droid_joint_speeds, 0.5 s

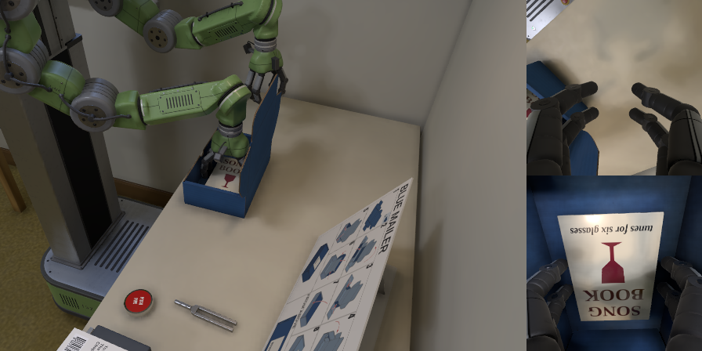R joints -23 -12 52 61 45 -127 -113, 457 -36 16, 0 0 -100, -100 -2 0, 113, tips 18 -64 147, 18 65 147, -18 65 146, -18 -65 147. L joints 0 -22 71 68 60 -148 -64, 480 201 134, 9 0 -100, 56 83 5, 40, tips 18 28 146, 18 -28 146, -18 -28 146, -18 28 147. Torso joints 686. Base. Camera 755 -853 802, -18 72 -67, 95 30 6

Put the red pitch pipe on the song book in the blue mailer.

[0.00, -0.10, 0.32, -0.03, 0.23, -0.35, 0.23, 0.12, 0.000, 0.000, 0.000, 0.000, -0.002, 0.000, 0.000, -0.003, 0.000, 0.000, 0.000, 0.000, 0.00, 0.00, 0.00, 0.00, 0.00, 0.00, 0.00, 0.68, 0.000, 0.000, 0.000, 0.000, 0.000, 0.000, 0.000, 0.000, 0.000, 0.000, 0.000, 0.000, 0.000, 0.000, 0.000, 0.000]
